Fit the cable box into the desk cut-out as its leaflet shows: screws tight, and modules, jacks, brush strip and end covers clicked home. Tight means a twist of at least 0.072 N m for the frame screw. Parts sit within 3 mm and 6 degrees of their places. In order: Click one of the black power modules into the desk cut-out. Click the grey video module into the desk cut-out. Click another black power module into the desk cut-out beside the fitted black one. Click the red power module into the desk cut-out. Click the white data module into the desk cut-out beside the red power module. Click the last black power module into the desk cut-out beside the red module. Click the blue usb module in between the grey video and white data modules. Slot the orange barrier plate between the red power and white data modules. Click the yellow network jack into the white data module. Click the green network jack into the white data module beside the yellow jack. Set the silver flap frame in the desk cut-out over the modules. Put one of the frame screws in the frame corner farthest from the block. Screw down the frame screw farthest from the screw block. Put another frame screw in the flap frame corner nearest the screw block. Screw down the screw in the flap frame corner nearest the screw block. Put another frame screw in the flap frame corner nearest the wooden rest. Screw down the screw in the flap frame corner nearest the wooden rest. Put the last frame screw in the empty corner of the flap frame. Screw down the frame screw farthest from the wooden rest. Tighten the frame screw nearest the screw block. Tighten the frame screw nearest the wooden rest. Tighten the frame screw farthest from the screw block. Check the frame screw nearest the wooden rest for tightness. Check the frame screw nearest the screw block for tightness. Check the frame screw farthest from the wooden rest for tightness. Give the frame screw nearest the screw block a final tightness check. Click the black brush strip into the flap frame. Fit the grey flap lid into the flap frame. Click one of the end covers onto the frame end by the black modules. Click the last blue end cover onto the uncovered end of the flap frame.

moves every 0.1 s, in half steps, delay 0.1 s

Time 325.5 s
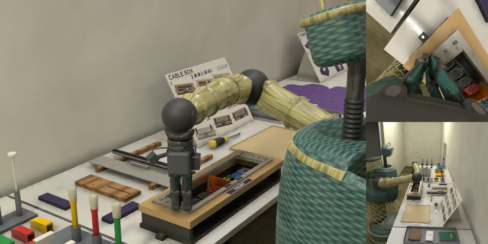C518 R494655558500600500535500594007e553604662

R508500505502606499500e521448496
R508500502502606499500e523446495
R510500501500604500500
R509500499500604500500
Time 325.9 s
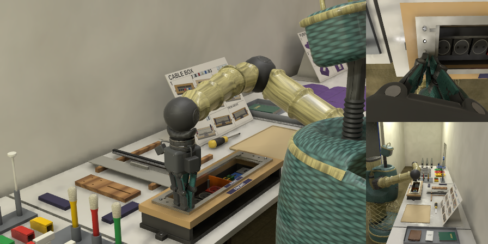C518 R495655559500600500592500540007e559592662

R510500496500604500500
R508500495500604500500
R507500493502606499500e518440477
R506500491502606499500
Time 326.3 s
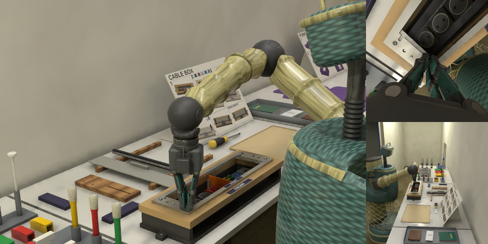C518 R498655559500600500592500462007e564579658

R505500490500606500500
R502500489501608502500
R500500488501610502500
R499500487501610502500
